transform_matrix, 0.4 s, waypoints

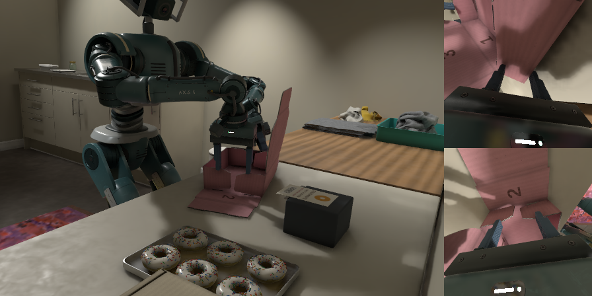R 559 -272 877, -3 18 -98, -97 -24 -1, 70. L 525 21 849, 61 -50 -62, -16 68 -71, 51. Base. Camera 982 -1088 1157, -48 84 -24, 86 50 5
right matrix: 0.239 -0.971 -0.031 0.559 -0.954 -0.241 0.180 -0.272 -0.182 -0.014 -0.983 0.877; gripper: 0.070
left matrix: -0.775 -0.164 0.610 0.525 -0.535 0.684 -0.496 0.021 -0.336 -0.711 -0.618 0.849; gripper: 0.051
base: 0.000 0.000 0.000

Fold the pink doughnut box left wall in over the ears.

right matrix: 0.237 -0.971 -0.041 0.558 -0.955 -0.241 0.176 -0.272 -0.180 -0.002 -0.984 0.868; gripper: 0.071
left matrix: -0.769 -0.160 0.619 0.530 -0.545 0.670 -0.504 0.012 -0.334 -0.725 -0.603 0.862; gripper: 0.048
